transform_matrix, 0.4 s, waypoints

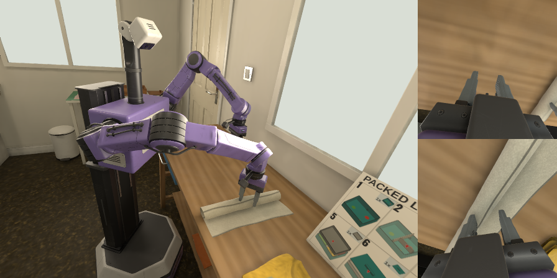R 584 -90 833, -1 0 -100, 98 -21 -1, 46. L 483 205 912, 0 0 -100, 61 -79 0, 38. Base. Camera 530 -695 1357, -19 88 -43, 97 25 9
right matrix: 0.210 0.978 -0.005 0.584 0.978 -0.210 0.002 -0.090 0.001 -0.006 -1.000 0.833; gripper: 0.046
left matrix: 0.790 0.613 0.002 0.483 0.613 -0.790 0.004 0.205 0.004 -0.003 -1.000 0.912; gripper: 0.038
base: 0.000 0.000 0.000

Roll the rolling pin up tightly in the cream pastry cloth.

right matrix: 0.212 0.977 -0.002 0.606 0.977 -0.212 0.000 -0.119 0.000 -0.002 -1.000 0.852
left matrix: 0.791 0.612 0.001 0.483 0.612 -0.791 0.006 0.205 0.005 -0.004 -1.000 0.912
